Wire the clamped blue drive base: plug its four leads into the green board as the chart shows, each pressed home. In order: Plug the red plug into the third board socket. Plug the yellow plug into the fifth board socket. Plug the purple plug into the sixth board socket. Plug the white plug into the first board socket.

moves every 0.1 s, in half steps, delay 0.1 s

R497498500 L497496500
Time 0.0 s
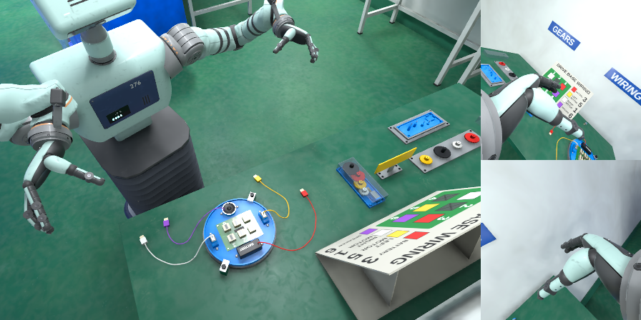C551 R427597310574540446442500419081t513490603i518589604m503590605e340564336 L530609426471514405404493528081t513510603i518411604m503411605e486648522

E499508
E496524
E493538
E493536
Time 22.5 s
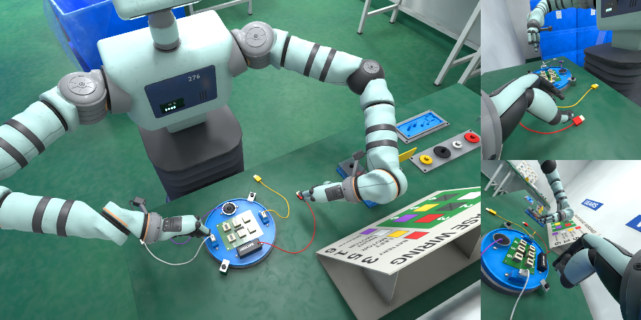C551 R469661324541591503591459507000t518537568i515539604m505536562e362604325 L538674359466574557588504547016t512481604i513440605m505463563e575620412

L506534505508492497500
L499532506
L498524505
L497514503
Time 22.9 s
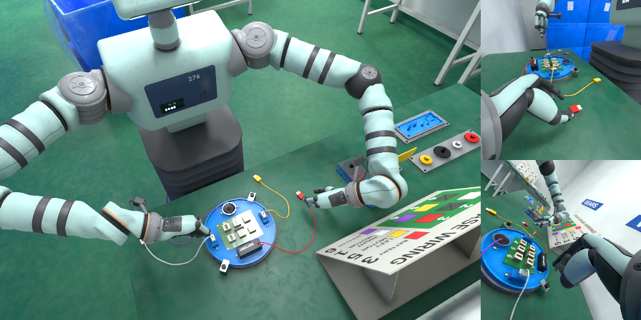C551 R469661324541591503591459507000t518537568i515539604m505536562e362604325 L540681360464572560586500551016t512481604i513440605m505463563e574623411

hold
hold
hold
L495502506
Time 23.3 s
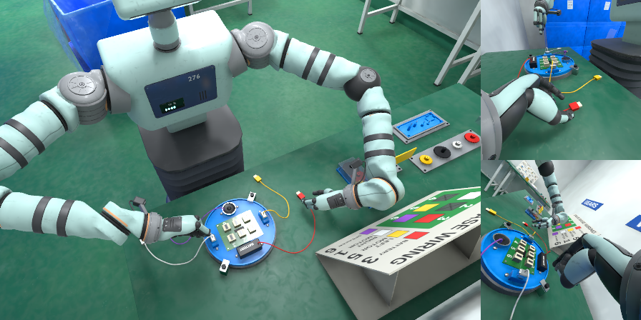C551 R469661324541591503591459507000t518537568i515539604m505536562e362604325 L540683360464572560586500551016t512481604i513440605m505463563e574624411

L488506512500498500500
L483512518
L480516519500498500500
L484516515500498500500
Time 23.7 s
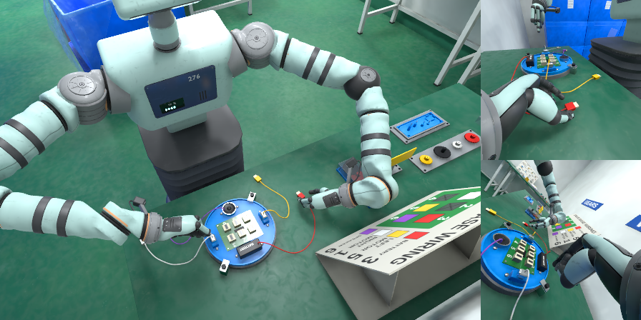C551 R469661324541591503591459507000t518537568i515539604m505536562e362604325 L537686363464572559585500552016t512481604i513440605m505463563e574625413

L491514509
L496508505
L497504503
L499502502
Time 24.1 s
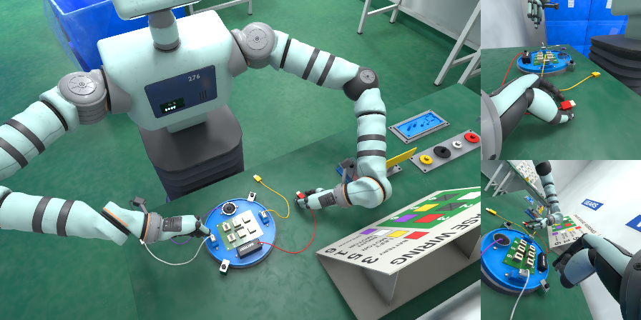C551 R469661324541591503591459507000t518537568i515539604m505536562e362604325 L535689364463572559585500553016t513481604i513441605m505463563e575627414

hold
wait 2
Lt499496500i500505500
hold
L498500504
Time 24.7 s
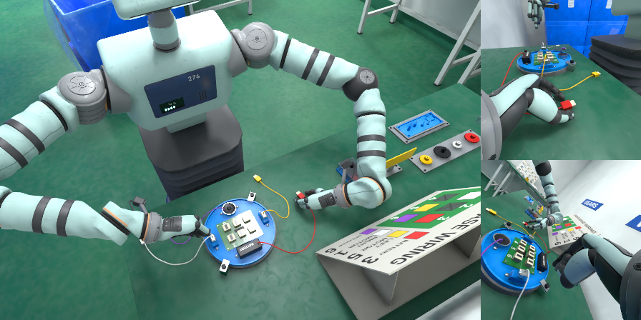C551 R469661324541591503591459507000t518537568i515539604m505536562e362604325 L535689364463572559585500553015t513480604i513441606m505463563e574627414

Lt499496500i500506500
Li500505500
Lt499497500i500506500
Lt499497500i500507499
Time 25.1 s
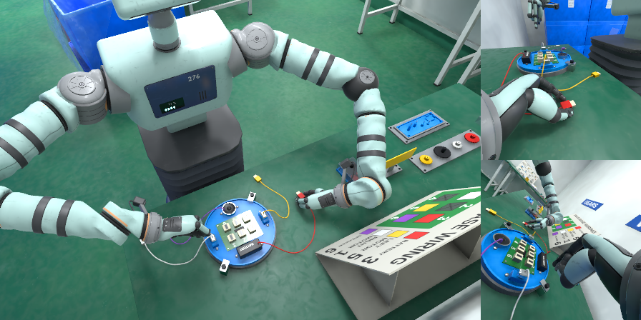C551 R469661324541591503591459507000t518537568i515539604m505536562e362604325 L535689364463572559585500553008t513476604i513447606m505463563e574627414

Lt499496500i500507499
Lt499498500i500504499
Lt500491498i501509497m500500498
Lt501485495i503515494m500500497
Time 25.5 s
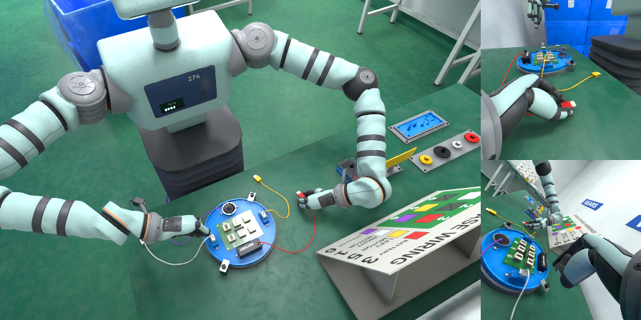C551 R469661324541591503591459507000t518537568i515539604m505536562e362604325 L535689364463572559585500553006t513475605i513450606m505463563e574627414

Lt501484494i503516493
Lt500483494i503517494m500500497
Lm500500497
hold
